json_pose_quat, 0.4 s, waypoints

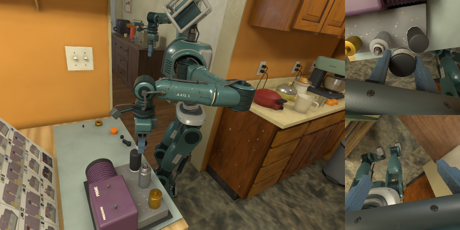R 252 -244 346, 0 0 -100, 0 -100 0, 110. L 203 547 194, 0 -1 -100, 15 -99 1, 38. Base. Camera 157 1067 604, -8 -88 -47, -99 1 13
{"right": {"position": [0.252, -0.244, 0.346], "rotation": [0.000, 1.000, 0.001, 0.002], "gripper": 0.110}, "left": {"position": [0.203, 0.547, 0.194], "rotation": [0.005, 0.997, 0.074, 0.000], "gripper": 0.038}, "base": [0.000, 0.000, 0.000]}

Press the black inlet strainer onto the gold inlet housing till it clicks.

{"right": {"position": [0.252, -0.243, 0.346]}, "left": {"position": [0.153, 0.646, 0.178], "rotation": [0.002, 0.974, 0.226, 0.000], "gripper": 0.030}}
